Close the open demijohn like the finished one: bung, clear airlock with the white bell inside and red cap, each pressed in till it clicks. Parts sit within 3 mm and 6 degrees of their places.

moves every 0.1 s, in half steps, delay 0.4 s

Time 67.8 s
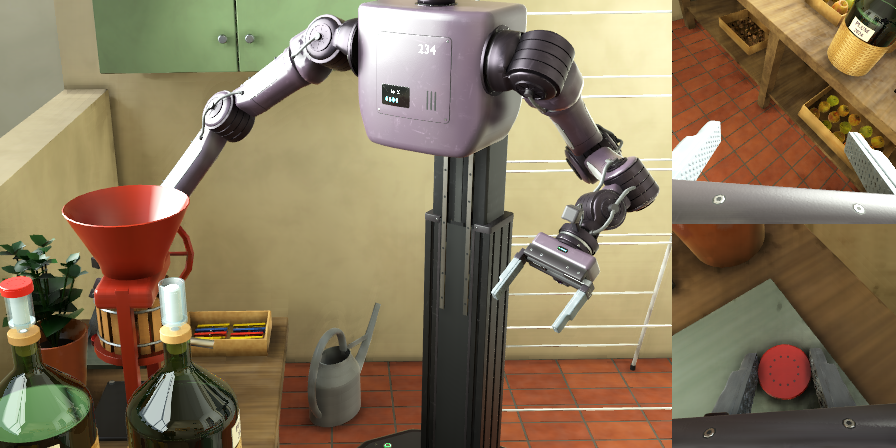C521 R370731682468577444413500550045e442619730 L576664575437562453432485572110e629629680

R596470499496494501500
R607488498496494501500
R608490499494494502500
R611490499494494502500
R610490498494494502500
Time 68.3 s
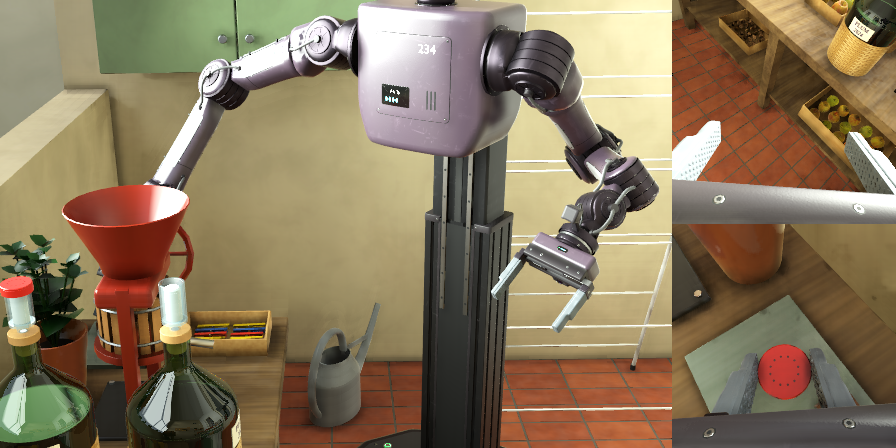C521 R378717682468576443413500549045e439602744 L576664575437562453432485572110e629629680

R608488492495494504500
R606484486497494502500
R604480477496494501500
R602478471494494502500
R599474464
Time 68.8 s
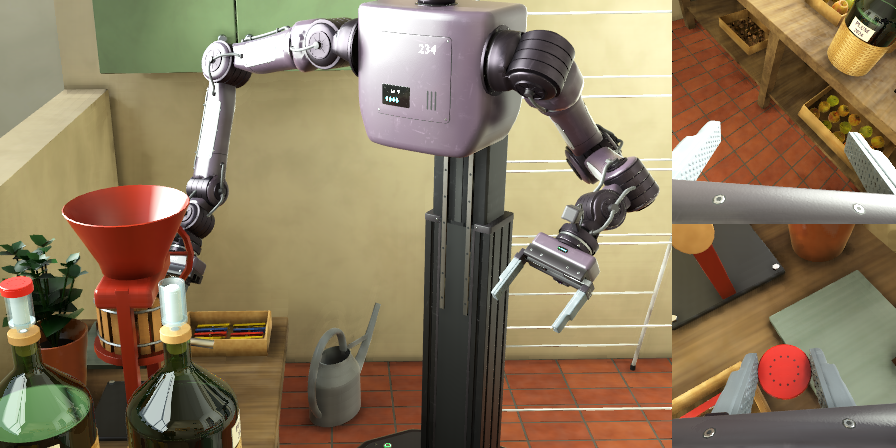C521 R408714681470572438410501544045e440594751 L576664575437562453432485572110e629629680

R595472456498498501500e501514494
R589468448498498501500
R583464440
R579464436
R571460432
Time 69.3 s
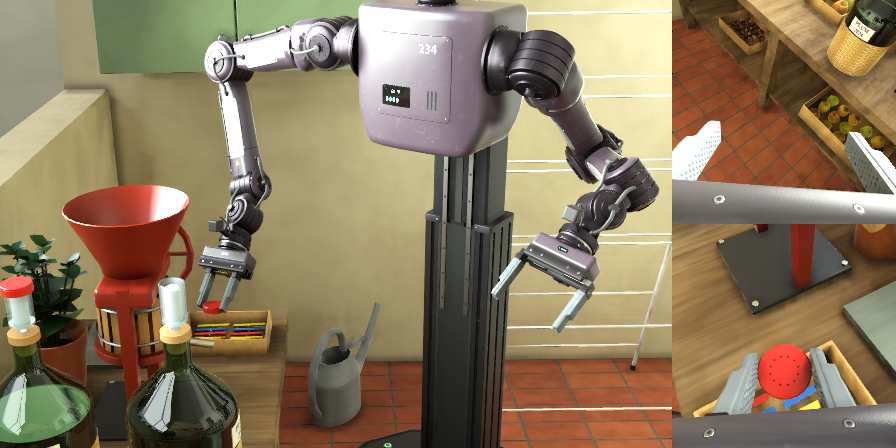C521 R436709675471570434408500540045e441594752 L576664575437562453432485572110e629629680

R565458427
R559456423
R554454420
R547452417497500500500
R540450415
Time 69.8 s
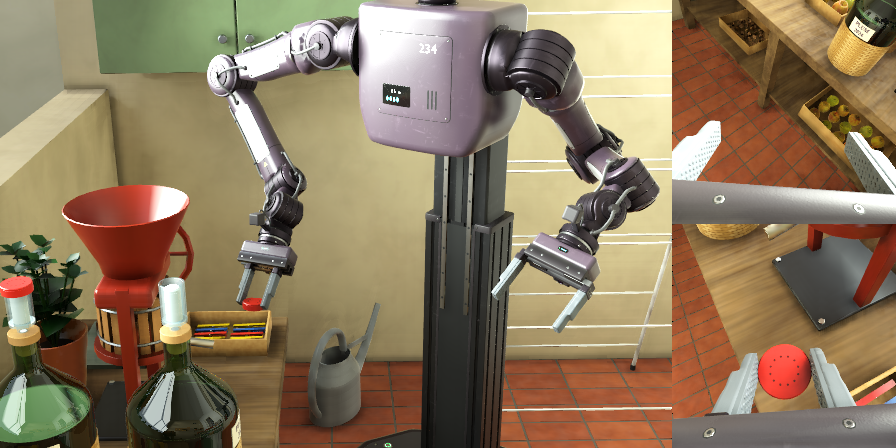C521 R458699658471569434408500539045e443602750 L576664575437562453432485572110e629629680

R535448415
R526446413
R518444412
R508442413502504499500
R499442414503508498500
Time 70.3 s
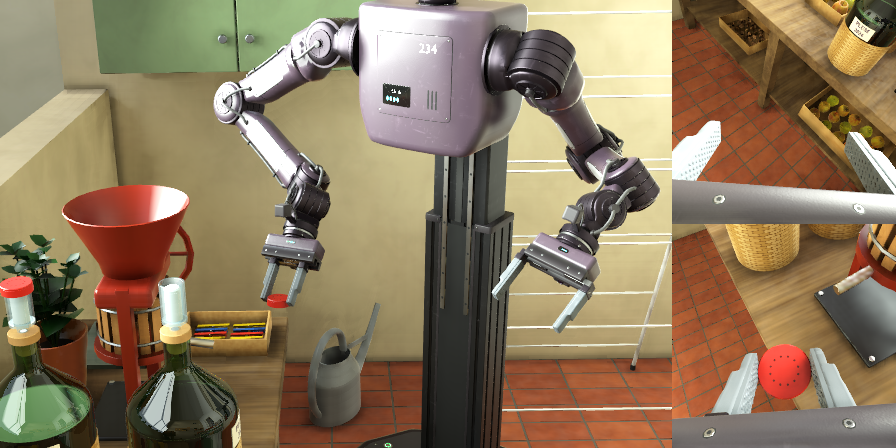C521 R472686635471568433408500539045e447617742 L576664575437562453432485572110e629629680

R492442415502508499500
R483440417502508499500
R473440420503508498500
R467442425503508498500
R461442424502508499500
